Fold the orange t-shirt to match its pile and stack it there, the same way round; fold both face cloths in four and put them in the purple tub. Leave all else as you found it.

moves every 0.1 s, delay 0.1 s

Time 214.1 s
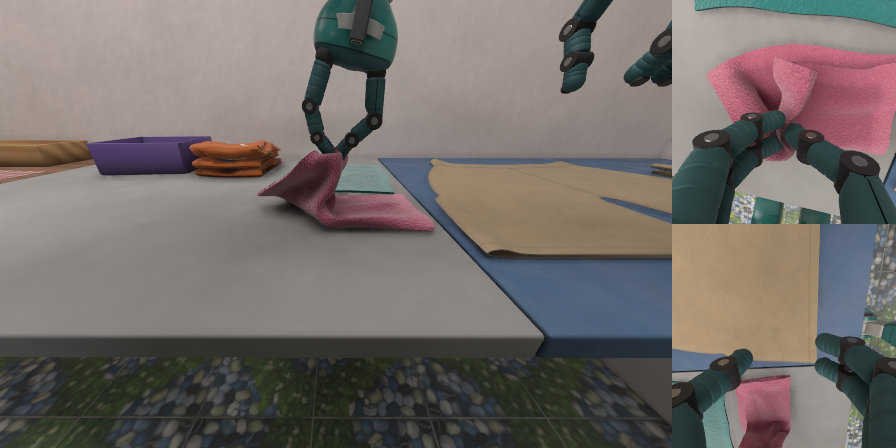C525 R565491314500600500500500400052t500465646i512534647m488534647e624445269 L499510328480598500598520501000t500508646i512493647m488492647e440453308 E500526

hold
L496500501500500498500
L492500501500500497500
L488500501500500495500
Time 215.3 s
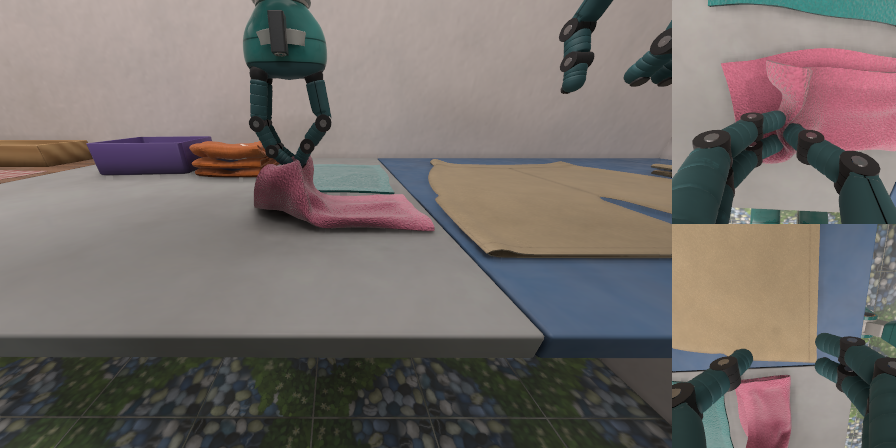C525 R565491314500600500500500400052t500465646i512534647m488534647e624445269 L485514328501600500600499500000t500508646i512493647m488493647e416457304 E500526

L488518500500500497500
L491518500
L492517500
L494515500e495503498
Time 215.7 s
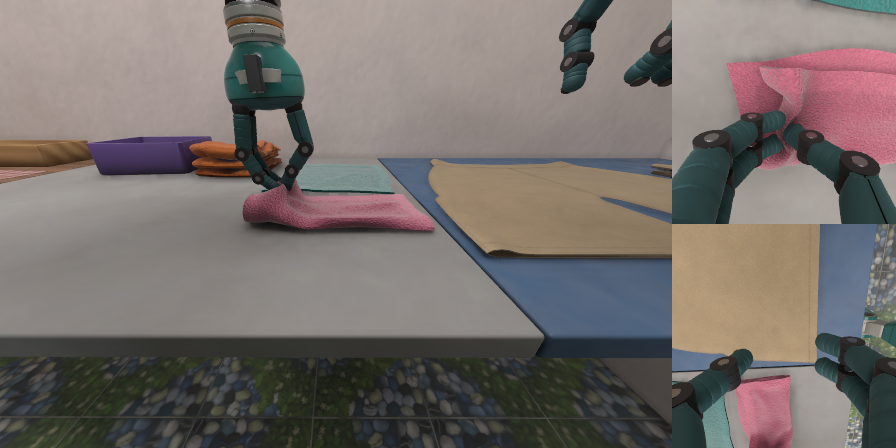C525 R565491314500600500500500400052t500465646i512534647m488534647e624445269 L480522328505600500600495500000t500508646i512493647m488493647e408462301 E500526

L496513500
L498507500
L499502500
hold
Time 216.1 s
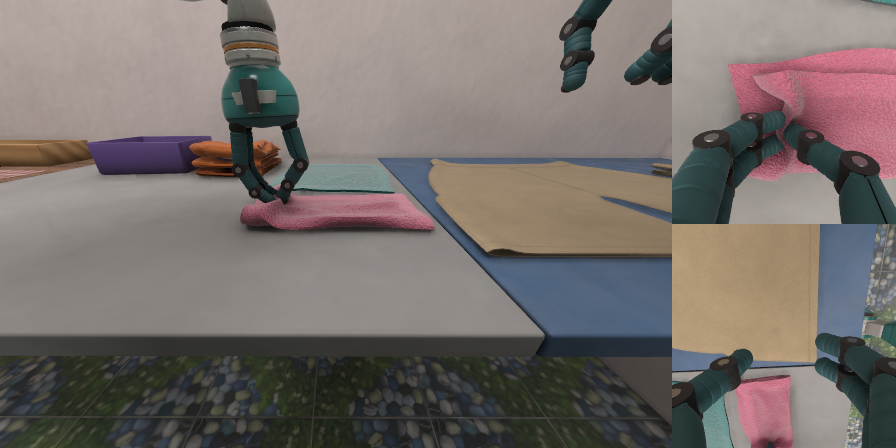C525 R565490314500600500500500400052t500465646i512534647m488534647e624445269 L478526328505600500600495501000t500508646i512493647m488493647e407463301 E500526

hold
L499500500t500475484i500519489m500520489
L497500500500500499500t500494494i500502496m500503496
L496499500t500516500i500482500m500483500
L497499500500500499500t500524500i500476500m500477500
L498498500500500499500t500526501i500476501m500475501
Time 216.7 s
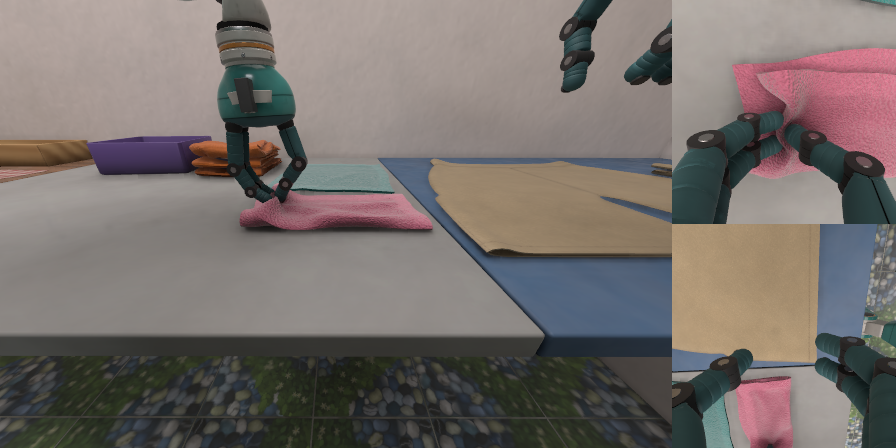C525 R565490314500600500500500400052t500465646i512534647m488534647e624445269 L477525328506600500600494501004t500511644i512490645m488490645e405463300 E500526

L497498500500500499500t500513500i500487500m500487500
L497498500500500498500t500504500i500495500
L498498500
L498498500
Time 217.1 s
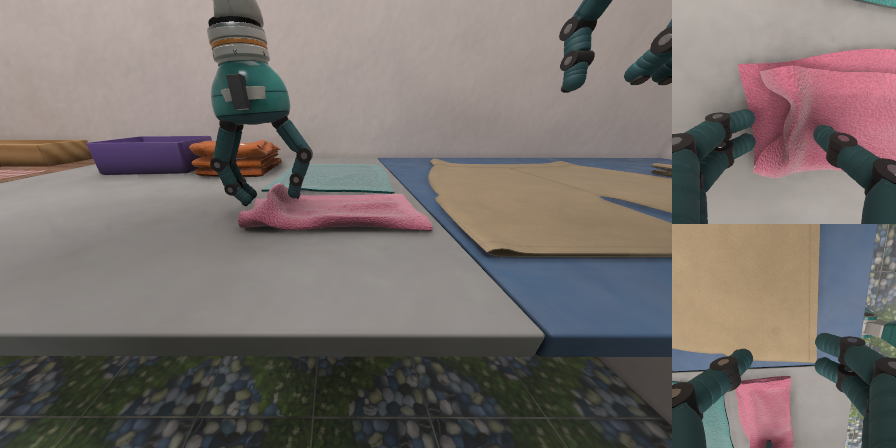C525 R565490314500600500500500400052t500465646i512534647m488534647e624445269 L476525328508600500600492500049t500534645i512468646m488468646e403463299 E500526

L498498500
L498497500499500499500
L498497500
L498497500500500499500
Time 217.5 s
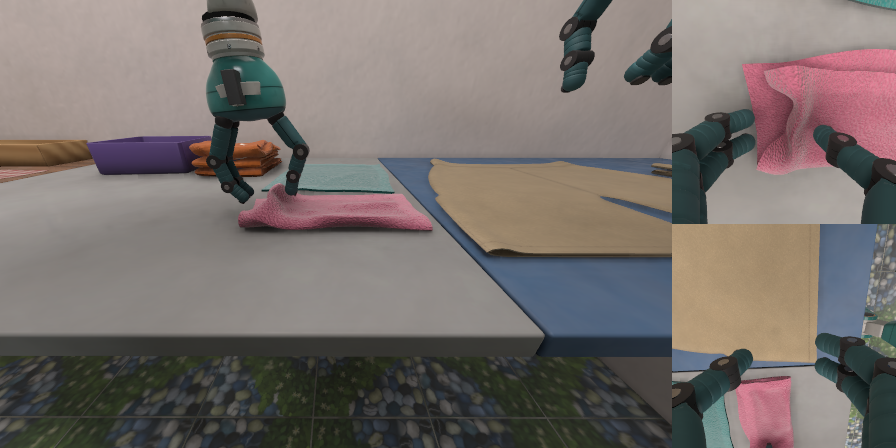C525 R565490314500600500500500400052t500465646i512534647m488534647e624445269 L475523328509600500600491501049t500533645i512468646m488468646e402463299 E500526

L499497500
L499497500
L499496500
hold
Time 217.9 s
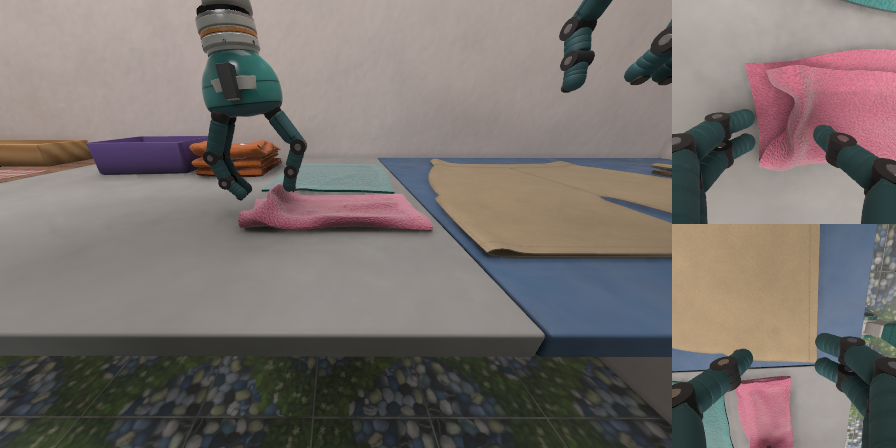C525 R565490314500600500500500400052t500465646i512534647m488534647e624445269 L475522328510600500600490501049t500533645i512468646m488468646e401462298 E500526

hold
hold
L503503501500500497500
L505506501500500494500
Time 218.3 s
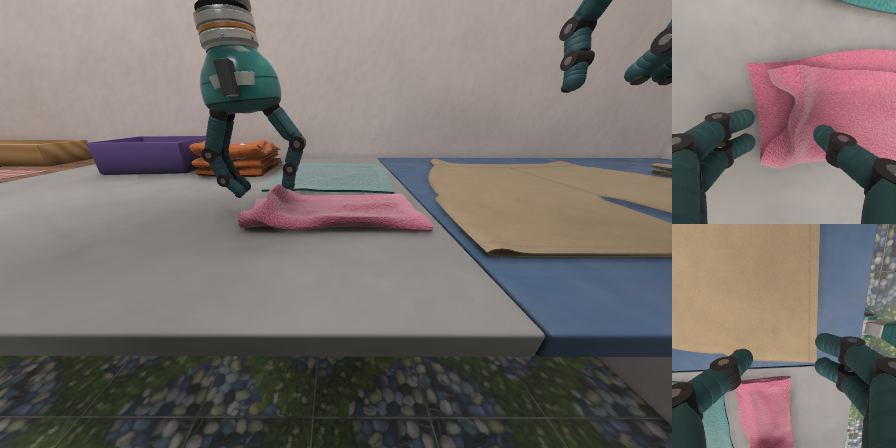C525 R565490314500600500500500400052t500465646i512534647m488534647e624445269 L474522328510600500600490501049t500533645i512468646m488468646e401462298 E500526

L506506501500500493500
L507504501501500493500
L508504501500500494500
L508502501500501495500
